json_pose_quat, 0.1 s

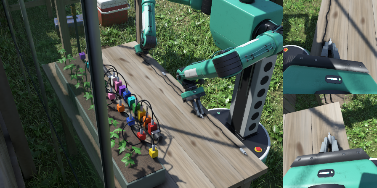R 442 -467 16, 0 -71 -71, -100 1 0, 12. L 445 207 16, 1 70 -71, 100 -1 0, 12. Base. Camera 1281 1196 1123, -36 -70 -61, -88 47 -1
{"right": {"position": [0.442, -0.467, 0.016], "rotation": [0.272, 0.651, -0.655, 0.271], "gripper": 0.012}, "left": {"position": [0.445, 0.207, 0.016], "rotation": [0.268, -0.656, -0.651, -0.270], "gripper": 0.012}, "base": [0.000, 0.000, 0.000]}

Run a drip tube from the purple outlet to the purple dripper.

{"right": {"position": [0.443, -0.467, 0.015], "rotation": [0.271, 0.651, -0.655, 0.272], "gripper": 0.000}, "left": {"position": [0.446, 0.207, 0.016], "rotation": [0.268, -0.656, -0.652, -0.271], "gripper": 0.000}}
